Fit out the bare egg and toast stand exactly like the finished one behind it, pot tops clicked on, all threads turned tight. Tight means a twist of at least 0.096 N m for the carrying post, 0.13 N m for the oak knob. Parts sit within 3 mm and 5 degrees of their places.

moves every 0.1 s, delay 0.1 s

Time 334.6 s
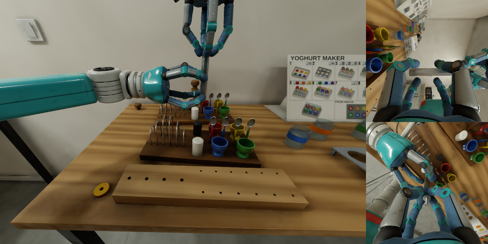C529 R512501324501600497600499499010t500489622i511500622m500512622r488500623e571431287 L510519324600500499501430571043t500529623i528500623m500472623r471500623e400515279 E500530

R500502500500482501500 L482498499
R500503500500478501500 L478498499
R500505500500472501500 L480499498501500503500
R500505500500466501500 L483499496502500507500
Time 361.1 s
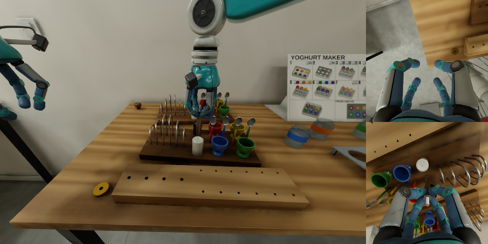C529 R513540331500600500474500597011t500488622i513500621m500513621r488500621e574467297 L422524305501600500587499550043t500528623i528500623m500472623r471500623e367451262 E500530

R500499499500559500500e498496500
R500499499500559501500
R500498499500559501500
R500498499500560500500e498495500
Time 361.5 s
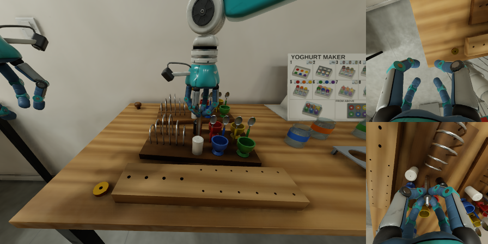C529 R513539331500600500558500582011t500488622i513500621m500513621r488500621e573466297 L422524305501600500587499550043t500528623i528500623m500472623r471500623e367451262 E500530

R500499499500560500500
R500499499501553500500
R500498499500541500500
R500498499500526500500e497496500
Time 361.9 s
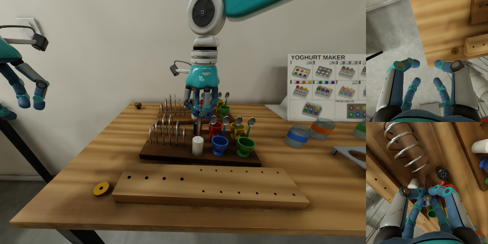C529 R513540331500600500600500510011t500488622i513500621m500512621r489500621e573465297 L422524305501600500587499550043t500528623i528500623m500472623r471500623e367451262 E500530

R500499499500512500500
hold
hold
hold
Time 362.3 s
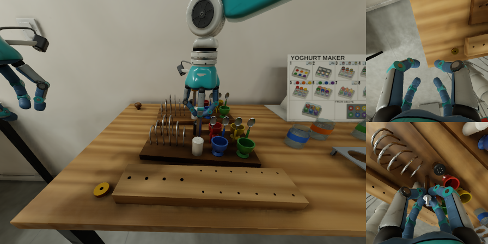C529 R513540331500600500599500486011t500488622i513500621m500512621r489500621e572464297 L422525305501600500587499550043t500528623i528500623m500472623r471500623e367451262 E500530

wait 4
Rt500504498i494500497m500494497r506500497
R501499499t500500501i499500500m500499500r501500500
Rt500498500i501500500m500501500r498500500
Rt500497500i503500500m500503500r497500500
Rt500496499i504500500m500504500r496500500
Rt500492500i508500500m500508500r493500500
Rt500492501i507500501m500507501r492500501
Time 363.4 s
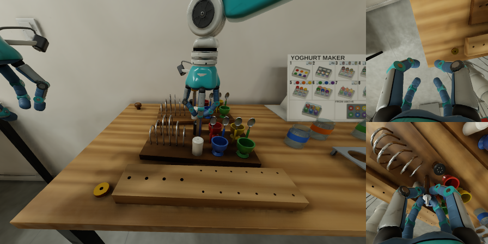C529 R513540331500600500599500486017t500485622i516500621m500515621r486500621e572464297 L422525305501600500587499550043t500528623i528500623m500472623r471500623e367451262 E500530

Rm500506501
Ri503500501r495500501
Ri502500501m500503501r497500501
R500499499501499500500
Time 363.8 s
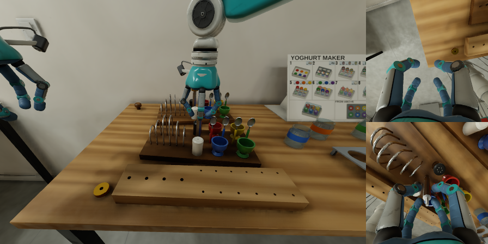C529 R513540331500600500599500486031t500477623i522500622m500522622r478500622e572464297 L422525305501600500587499550043t500528623i528500623m500472623r471500623e367451262 E500530

R500499499501497500500
R500498500500490500500
R500498500500480500500
R500499499500466500500
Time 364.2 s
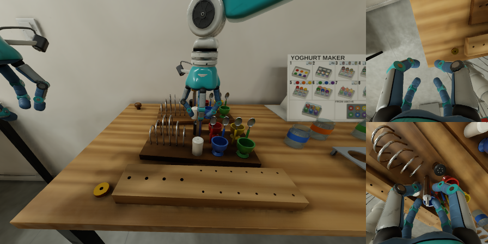C529 R513540331500600500600500493033t500477623i523500623m500524623r477500623e573464297 L422525305501600500587499550043t500528623i528500623m500472623r471500623e367451262 E500530

R500499499500453500500
R500499499500446500500e502504500
R500499499500444499500
R500498499500443499500
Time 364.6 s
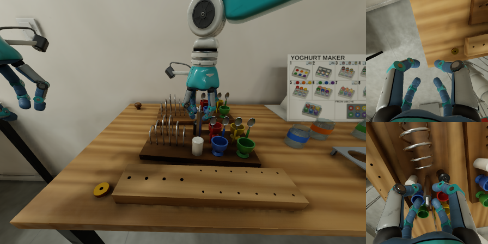C529 R513540331500600500584500554034t500477623i523500623m500524623r477500623e573466297 L422525305501600500587499550043t500528623i528500623m500472623r471500623e367451262 E500530

R500498499500443500500e501501500
R501499499500443500500
R500499499500443500500
R500498500500443500500
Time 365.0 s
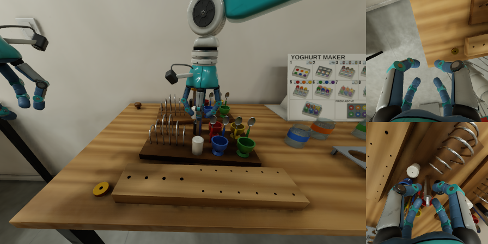C529 R513540331500600500515500599034t500477623i523500623m500524623r477500623e574467297 L422524305501600500587499550043t500528623i528500623m500472623r471500623e367451262 E500530

R500498500500443499500e499502500
R500499499501443499500
R500499499500443500500
R500499499500443500500e501502500
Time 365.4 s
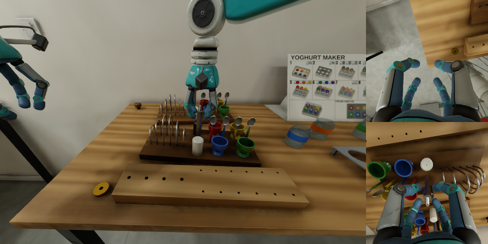C529 R513540331500600501435500576034t500477623i523500623m500524623r477500623e574469297 L422524305501600500587499549043t500528623i528500623m500472623r471500623e367451262 E500530

R500498499500443500500
R500498499500442499500
R500499499500443499500e499501500
R500499499500443500500
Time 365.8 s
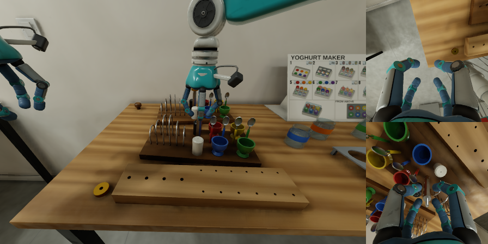C529 R513540331500600500400500501034t500477623i523500623m500524623r477500623e574470297 L422524305501600500587499550043t500528623i528500623m500472623r471500623e367451262 E500530

R500498499500443500500
R500499499501443500500
R500499499501443500500e501500500
R500498499500443499500
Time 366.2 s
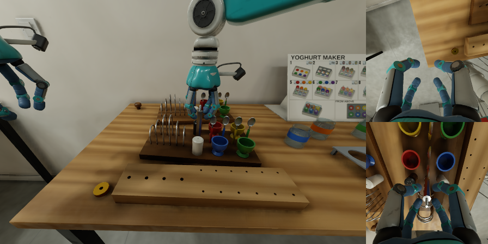C529 R513540331500600500433500426034t500477623i523500623m500524623r477500623e575471297 L422524305501600500587499549043t500528623i528500623m500472623r471500623e367451262 E500530

R500498499500443499500
R500499499500443500500t500501500i498500500m500498500r502500500
R500499500500443500500t500505498i492500497m500493497r507500497e500501500
R500498499500447500500t500505500i495500500m500496500r504500500
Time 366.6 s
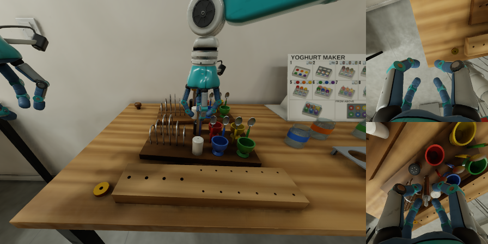C529 R513540331500600500512500401033t500477623i523500623m500523623r477500623e575472297 L422524305501600500587499550043t500528623i528500623m500472623r471500623e367451262 E500530

R500498499500456500500m500497501r503500501
R500499499501468500500t500509501i492500501m500492501r508500501
R500499499501478500500t500501500i499500500m500499500r501500500
R500498499500487500500t500505498i492500497m500492497r508500497
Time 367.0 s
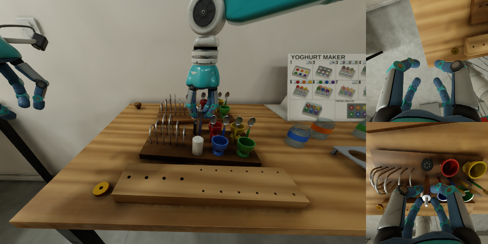C529 R513540331500600500570500429022t500483623i518500623m500519623r482500623e575472297 L422524305501600500587499550043t500528623i528500623m500472623r471500623e367451262 E500530

Rt500504500i495500500m500495500r505500500
R500499499500499500500t500504501i497500501m500497501r503500501
R500499499t500497501i503500501m500498501r497500501
Rt500502498i496500497m500496497r504500497
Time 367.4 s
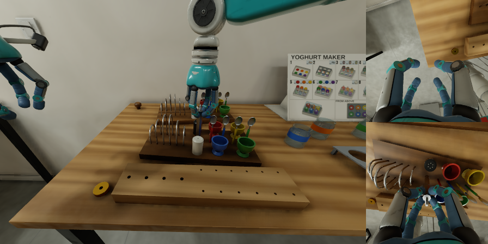C529 R513540331500600500578500438013t500487624i513500624m500513623r487500623e575472297 L422524305501600500587499550043t500528623i528500623m500472623r471500623e367451262 E500530

Rt500507495i489500493m500490494r511500494
Rt500510495i486500493m500489493r513500493
R500498499500507500500t500507497i491500496m500492496r509500496e499495500
R500498499500519500500i491500496m500492496
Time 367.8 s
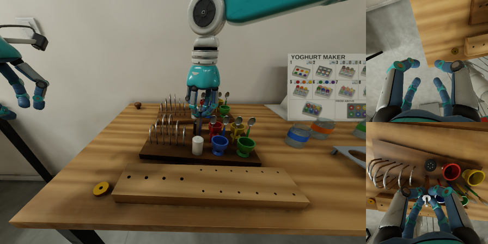C529 R513540331500600500578500438011t500487622i512500622m500511622r488500622e575472297 L422524305501600500587499550043t500528623i528500623m500472623r471500623e367451262 E500530

R500498499500534500500r509500496
R500498499500548500500i490500495r510500495
R500498499500556500500t500507496m500491495
R500498499500558500500e499497500
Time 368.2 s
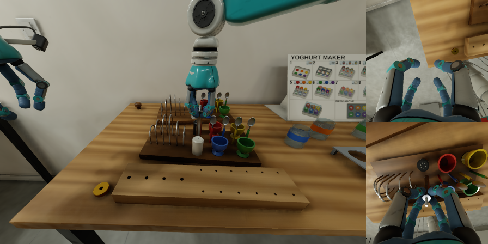C529 R513540331500600500541500409011t500487623i512500622m500511622r488500622e575471297 L422524305501600500587499550043t500528623i528500623m500472623r471500623e367451262 E500530

R500498499500559500500t500508495i488500493m500489494r512500493
R500498499501559500500t500509495i486500492m500488493r514500492
R500498499501559500500e499498500
R500498499500559501500i487500493
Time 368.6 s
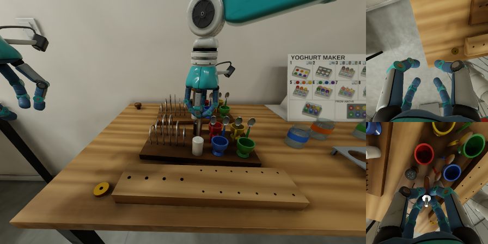C529 R513540331501600500456500410011t500487622i512500622m500511622r488500622e574471297 L422524305501600500587499550043t500528623i528500623m500472623r471500623e367451262 E500530

R500498499500560501500e500497500
R501498499500560500500
R501498499500559500500
R501498499500559500500e499496500
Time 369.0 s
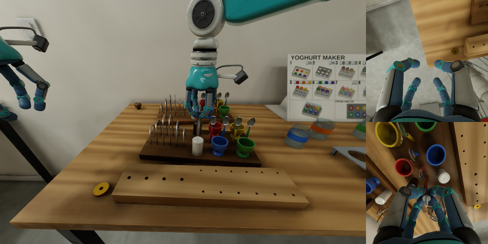C529 R513540331500600500403500477011t500487622i512500622m500511621r488500622e574470297 L422525305501600500587499550043t500528623i528500623m500472623r471500623e367451262 E500530

R501498499500559500500
R501498499500559500500
R501498499500559501500e501498500
R501498499500559501500
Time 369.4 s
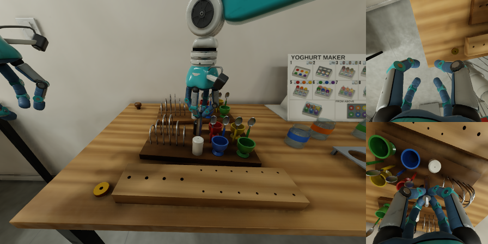C529 R513540331501600500420501560011t500488622i512500622m500511621r488500622e574469297 L422524305501600500587499550043t500528623i528500623m500472623r471500623e367451262 E500530

R501498499500559500500e499496500
R501498499500559500500
R501498499500559500500
R501498498500559500500e499495500
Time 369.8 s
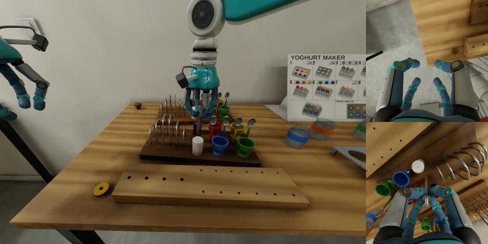C529 R513540331500600500507500600011t500488622i512500622m500511621r488500622e574468297 L422524305501600500587499550043t500528623i528500623m500472623r471500623e367451262 E500530

R500499498501559500500
R500499498501559500500
R501498498500559501500e500495500
R500498499500559501500i486501493r513501493
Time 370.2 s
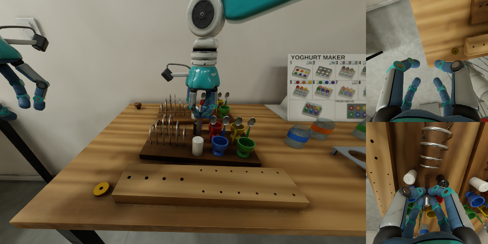C529 R513540331501600500574499567011t500488622i512500622m500511621r488500622e573466297 L422524305501600500587499550043t500528623i528500623m500472623r471500623e367451262 E500530

R500499499500553500500i486501493r513501493
R500498498500542500500i486501493r513501493
R500498498500527500500i486501493r513501493
Ri486501492r513501493
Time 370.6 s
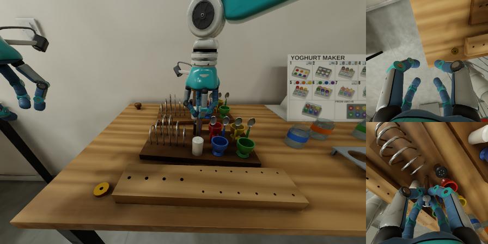C529 R513541331500600500600500496011t500487622i512500622m500511621r488500622e573465297 L422525305501600500587499550043t500528623i528500623m500472623r471500623e367451262 E500530

Ri486501492r513501493
R500499499500500500500i486502492r513502493
Ri486502492r513502493
Ri486502492m500489494r513502492
Rt500504498i493501496m500494497r507501496
Rt500501500i499500500m500499500r501500500
Rt500498500i501500500m500501500r499500500
Rt500497500i503500500m500503500r497500500
Rt500496500i504500500m500504500r496500500
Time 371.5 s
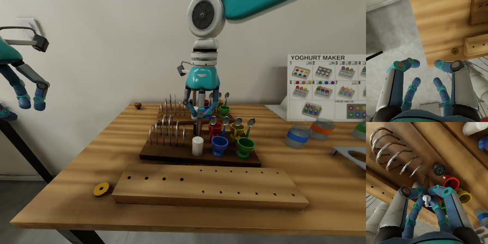C529 R513541331500600500599500486013t500486623i513500622m500512622r487500622e573465297 L422525305501600500587499550043t500528623i528500623m500472623r471500623e367451262 E500530

Rt500493500i509500500m500509500r491500500
R500498499t500493501i509500501m500508501r492500501
Rm500507501r493500501
hold
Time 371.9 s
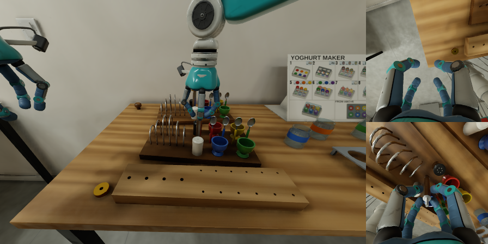C529 R513541331500600500599500486026t500480623i520500622m500519622r480500622e573465297 L422525305501600500587499550043t500528623i528500623m500472623r471500623e367451262 E500530

Rt500498500m500503501
R500498499501499500500
R500499499501497500500
R500499499500490500500
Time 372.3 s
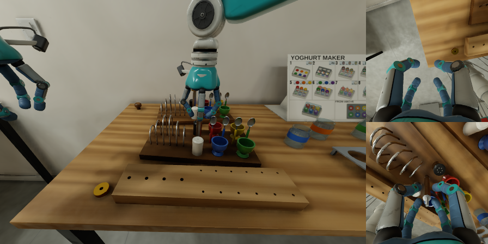C529 R513541331500600501599500488034t500476623i523500623m500523623r477500623e573465297 L422525305501600500587499550043t500528623i528500623m500472623r471500623e367451262 E500530

R500499499500480500500e499499501
R499498499500467500500
R500498499500456500500
R500499499500449499500
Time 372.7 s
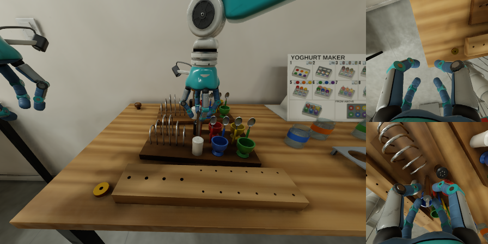C529 R513540331500600500599500517034t500476623i523500623m500523623r477500623e573465297 L422524305501600500587499550043t500528623i528500623m500472623r471500623e367451262 E500530

R500499499500447499500e500503500
R500498500500446500500
R500498500500446500500
R501499499500447500500e499502501
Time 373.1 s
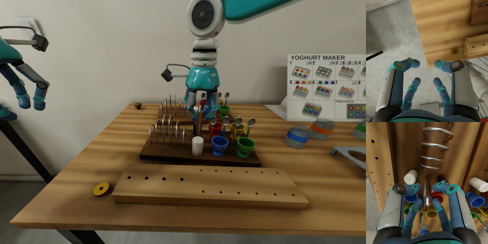C529 R513541331500600500558500581034t500476623i523500623m500524623r477500623e573467297 L422524305501600500587499550043t500528623i528500623m500472623r471500623e367451262 E500530

R500499499500447499500
R500498499500446499500
R500499499500446500500
R500499499500446500500
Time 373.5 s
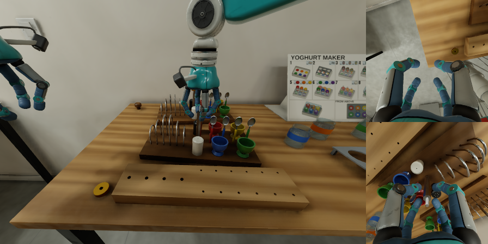C529 R513540331501600500482500598034t500476623i523500623m500524623r477500623e574468297 L422524305501600500587499550043t500528623i528500623m500472623r471500623e367451262 E500530

R500498499500447500500e500499500
R499498499500447499500t500502499i497500499m500497499r502500499
R500498499500446499500t500508497i488500495m500488495r511500496
R500499499500450500500t500504500i495500500m500495500r504500500
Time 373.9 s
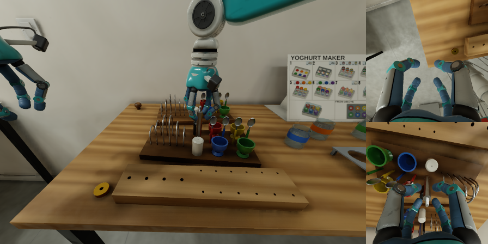C529 R513541331500600500417500556034t500476623i523500623m500523623r477500623e574469297 L422525305501600500587499549043t500528623i528500623m500472623r471500623e367451262 E500530

R500499500500458500500m500497501r502500501
R500499499500468500500t500508502i494500503m500494503r507500503
R500499499500478500500t500502499i497500499m500497499r503500499
R501498499500487500500t500511495i484500492m500484492r516500492
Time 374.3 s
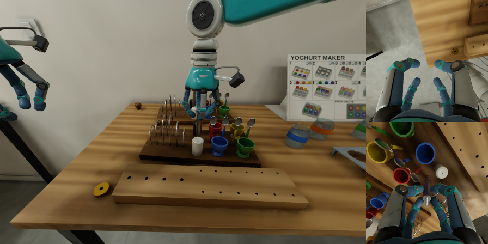C529 R513541331500600500400500496022t500482623i517500623m500517623r482500623e574471297 L422525305501600500587499550043t500528623i528500623m500472623r471500623e367451262 E500530

Rt500504500i496500500m500496500r505500500
R500498499t500507498i490500496m500489496r511500496
Rt500513493i479500487m500478486r522500487
Rt500521485i469500475m500468474r532500474
